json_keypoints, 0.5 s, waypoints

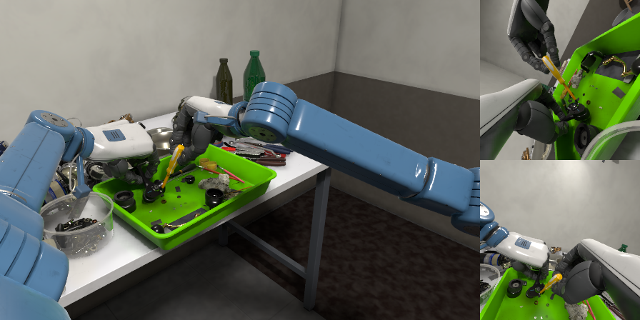R 841 -209 139, 50 21 -84, 85 -33 42, 0, tips 21 53 176, 33 80 178, 8 65 173, -14 61 80, -31 59 72. L 959 -167 51, 39 -38 -84, 19 93 -32, 0, tips 24 -53 176, 25 -80 177, 9 -64 89, -14 -61 79, -31 -59 73. Camera 205 203 492, 66 -61 -44, -68 -74 0
{"right": {"points": [781.0, -234.1, 239.5, 832.5, -205.4, 134.5, 849.4, -212.0, 143.0], "thumb": [20.8, 52.5, 176.5], "index": [32.9, 80.2, 178.2], "middle": [8.3, 64.8, 172.9], "ring": [-14.2, 60.8, 79.7], "little": [-31.1, 59.3, 72.3]}, "left": {"points": [911.6, -121.5, 151.9, 960.7, -157.3, 47.9, 956.8, -175.8, 54.4], "thumb": [24.1, -53.2, 176.2], "index": [25.0, -79.8, 177.3], "middle": [9.4, -64.5, 89.4], "ring": [-14.3, -60.8, 79.4], "little": [-31.2, -59.4, 72.6]}}

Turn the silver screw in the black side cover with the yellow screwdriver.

{"right": {"points": [789.5, -236.7, 236.9, 836.4, -208.4, 129.6, 853.8, -207.6, 139.3], "thumb": [26.1, 73.9, 169.4], "index": [29.2, 59.8, 170.0], "middle": [8.2, 63.5, 172.3], "ring": [-14.9, 60.4, 79.9], "little": [-30.5, 59.3, 72.3]}, "left": {"points": [911.0, -122.4, 146.1, 959.6, -157.7, 41.7, 955.8, -176.2, 48.1], "thumb": [28.2, -76.5, 168.0], "index": [27.7, -54.3, 166.4], "ring": [-14.8, -60.7, 79.2], "little": [-30.6, -59.3, 72.8]}}
